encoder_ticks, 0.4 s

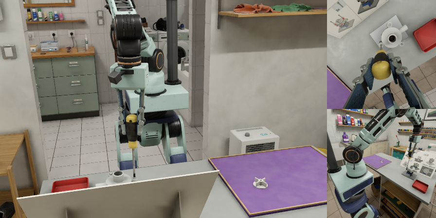R joints 37 40 37 72 -24 76 19, 588 -156 275, -1 -1 -100, -34 -94 1, 30. Torso joints 400. Base. Camera 1452 -252 636, -92 20 -34, 22 97 -2
2470,2503,2471,2870,1770,2909,2270,30,400,0,0,2048

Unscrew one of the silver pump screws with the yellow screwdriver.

2530,2537,2579,2869,1702,2928,1744,0,400,0,0,2048
